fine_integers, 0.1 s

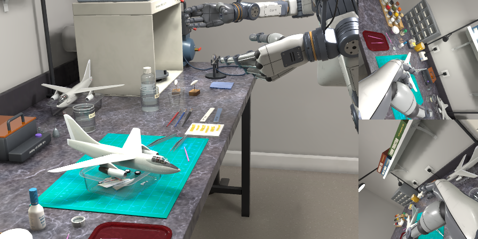R 435 -45 327, 1 100 2, 100 -1 0, 96, tips 15 -12 123, 21 106 124, 4 106 125, -13 107 122, -28 104 102. L 267 445 308, 82 -58 -3, -53 -77 35, 57, tips 15 2 124, 16 -95 125, 6 -44 74, -10 -41 67, -21 -39 60. Camera 130 1482 505, 24 -92 -32, -97 -24 -4
43480,-4495,32711,-11968,-11885,-12268,9600,1492,-1201,12307,2112,10562,12425,393,10631,12533,-1256,10666,12164,-2815,10434,10224,26682,44462,30812,18712,-2414,16117,5684,1529,232,12423,1558,-9546,12505,596,-4360,7423,-976,-4057,6657,-2108,-3887,6018

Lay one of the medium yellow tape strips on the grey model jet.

43483,-4501,32702,-11967,-11883,-12268,9600,1492,-1200,12307,2113,10562,12425,393,10631,12533,-1256,10666,12164,-2815,10434,10224,28145,41970,29675,18685,-4025,15960,4130,1529,-868,11723,1558,-8146,11305,596,-4358,7405,-978,-4066,6622,-2074,-3879,6002
